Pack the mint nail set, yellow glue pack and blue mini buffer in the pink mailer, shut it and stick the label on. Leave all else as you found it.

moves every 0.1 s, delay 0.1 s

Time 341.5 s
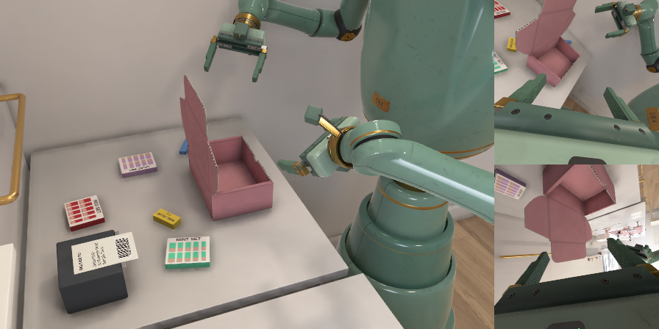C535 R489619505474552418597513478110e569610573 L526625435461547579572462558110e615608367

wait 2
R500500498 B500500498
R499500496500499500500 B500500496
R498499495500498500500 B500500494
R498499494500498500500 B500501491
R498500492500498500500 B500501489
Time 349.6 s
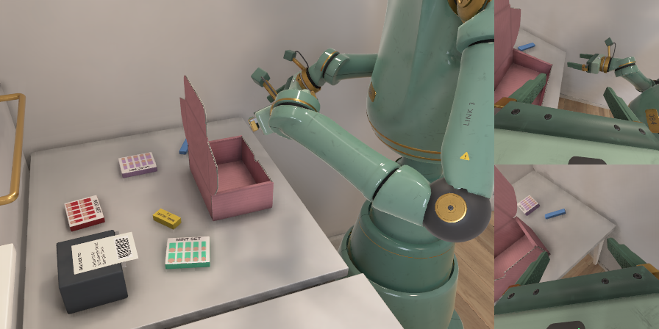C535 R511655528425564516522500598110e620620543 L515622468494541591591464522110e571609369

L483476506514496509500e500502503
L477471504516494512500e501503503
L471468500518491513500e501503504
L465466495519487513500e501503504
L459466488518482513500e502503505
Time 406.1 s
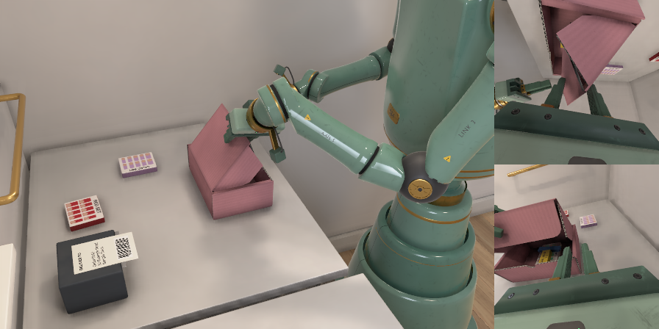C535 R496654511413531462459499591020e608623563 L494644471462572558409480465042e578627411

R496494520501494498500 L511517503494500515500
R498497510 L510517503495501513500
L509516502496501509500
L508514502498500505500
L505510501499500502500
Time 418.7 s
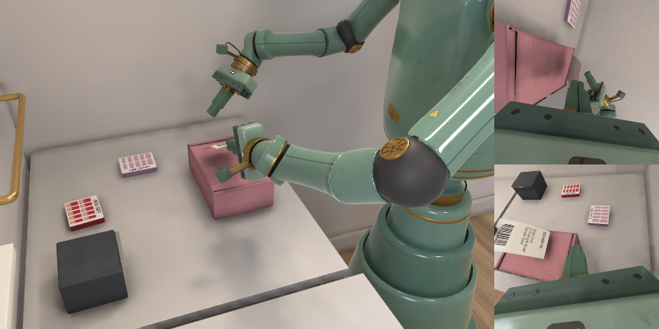C535 R476647506442565450434499575000e571617567 L491644465459537583484407533000e550590367

L505501505500505500500
hold
hold
hold
L500503500
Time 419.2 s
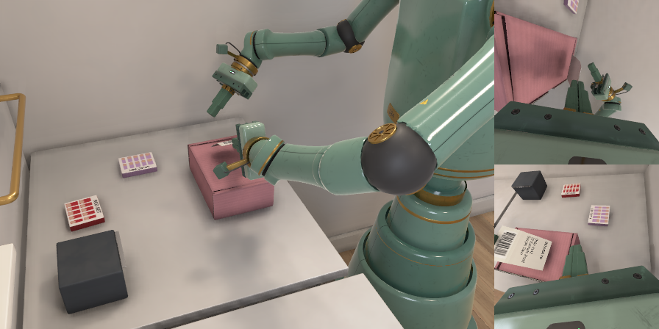C535 R476647506442565450434499575000e571617567 L493645468466537586486407535000e548588369

L499508500
L498513499
R501500499 L497517498
R503502493 L499518497502500501500
R506505485 L500517497503500501500
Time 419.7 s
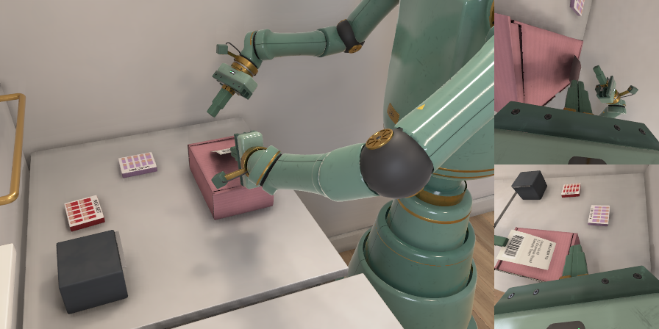C535 R476647506442565450434499575000e571617567 L492651467466537587487407534000e548591371

R511508473 L501516496503500501500
R515511464e509517474 L501514496503500501500
R515514463 L502513497504500502500
R513516468 L501511497504500502500
R510516478 L501508498503500501500
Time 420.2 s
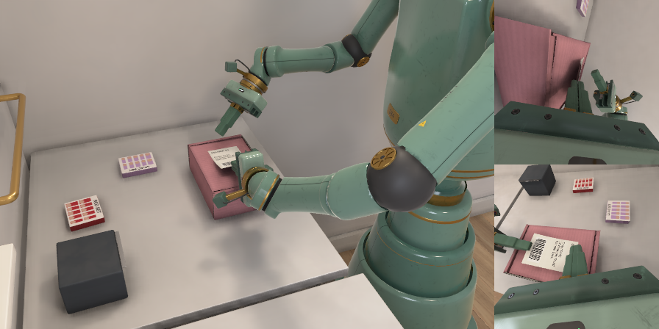C535 R482653490442565450434499575000e574624557 L493659465466530589489405528000e552600374

R506516487 L500505499
R503514494 L501503500501499500500
R501511498
R501507500
R500504501 L500500500500500500500
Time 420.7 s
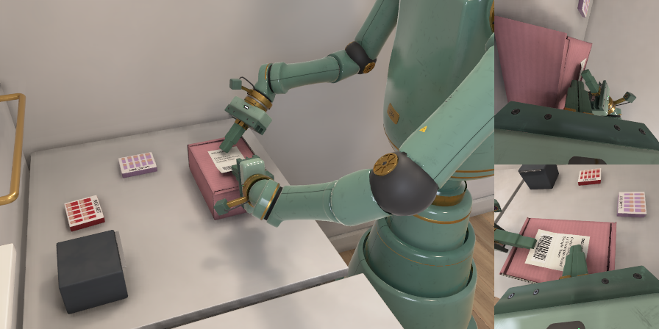C535 R484660485442564450434499575000e577626551 L493661465465528590490404526000e554603376

R501504501
hold
hold
hold
L500499500500500499512
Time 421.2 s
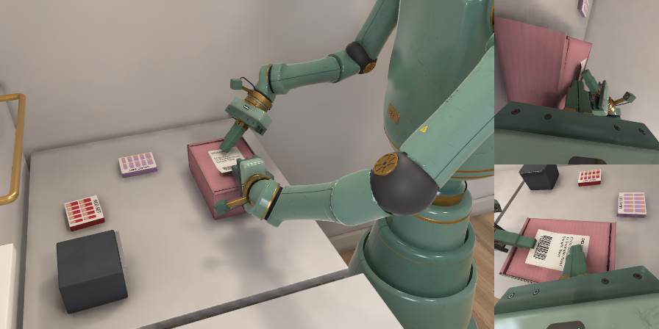C535 R484660485442564450434499575000e577626551 L493661465465528590490404526000e554603376

L500498500
L501498499
L502499496
R500504500 L503499492
L505498487
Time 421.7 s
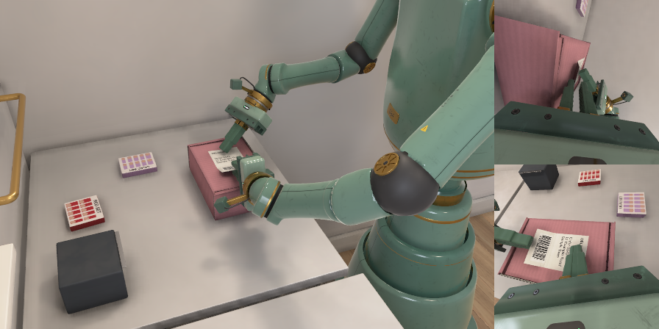C535 R484660485442564450434499575000e577626552 L493660465465527590490404525012e554602375

L506498484
R501503500 L506497483
R501498500 L507491480
R501494499 L508484477
R503493491 L508475478
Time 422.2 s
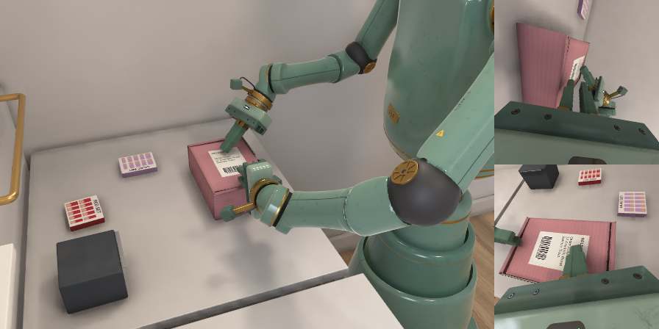C535 R484660485442564450434499575000e577626551 L497657455465528589489404526012e557599366

R506497484 L508468482
R505504488 L506472487
R503508495 L503480493
R501507500 L501489498
R501502501
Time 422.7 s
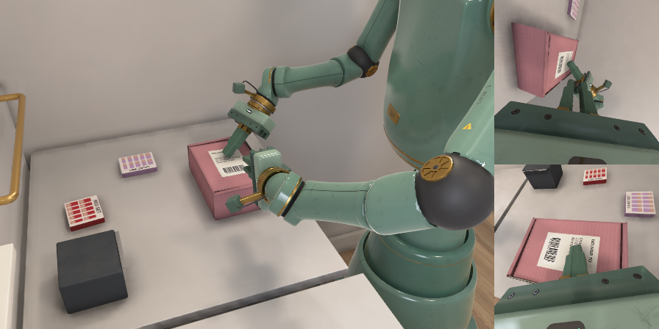C535 R486660480442564450434499575000e578628548 L499644447465528589489404526012e561590355

R501498500
R501494498
R503493491
R506497485
R505504488
